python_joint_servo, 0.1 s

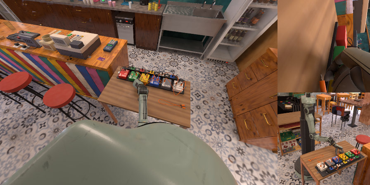R joints -38 8 99 9 -52 -69, 570 385 8, 70 -1 -71, 1 100 1, 16, tips 22 32 128, 23 81 130, 8 53 89, -13 49 80. Torso joints 625. Base. Head 38 57. Camera 86 43 772, 44 34 -84, 61 -79 0
arm.servo_j([-0.658, 0.138, 1.728, 0.158, -0.905, -1.204])
arm.gripper.move(0.016)
arm.move_thumb(0.022, 0.032, 0.128)
arm.move_index(0.023, 0.081, 0.130)
arm.move_middle(0.008, 0.053, 0.089)
arm.move_ring(-0.013, 0.049, 0.080)
torso.move(0.625)
base.move(0.000, 0.000, 0.000)
head.move(0.655, 0.988)

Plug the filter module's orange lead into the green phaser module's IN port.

arm.servo_j([-0.655, 0.139, 1.724, 0.161, -0.903, -1.208])
arm.move_index(0.023, 0.080, 0.130)
arm.move_middle(0.007, 0.052, 0.089)
arm.move_ring(-0.013, 0.048, 0.079)
base.move(0.000, 0.000, -0.001)
head.move(0.653, 0.988)
